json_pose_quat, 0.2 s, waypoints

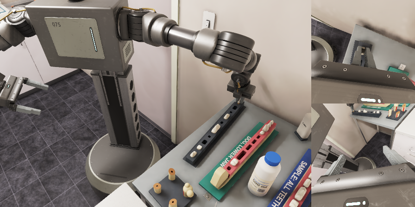R 355 -70 252, -31 79 -52, 95 28 -15, 110. L 7 697 50, -31 16 -94, 46 89 0, 11. Base. Camera 874 498 764, -72 -18 -66, -20 98 -5
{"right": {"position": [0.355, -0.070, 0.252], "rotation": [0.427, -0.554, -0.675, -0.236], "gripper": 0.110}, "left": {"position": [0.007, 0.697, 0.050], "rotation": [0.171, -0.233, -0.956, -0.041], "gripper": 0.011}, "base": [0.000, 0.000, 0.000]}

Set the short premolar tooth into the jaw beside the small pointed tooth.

{"right": {"position": [0.355, -0.071, 0.252]}, "left": {"position": [0.009, 0.697, 0.073], "rotation": [0.171, -0.248, -0.953, -0.044], "gripper": 0.000}}
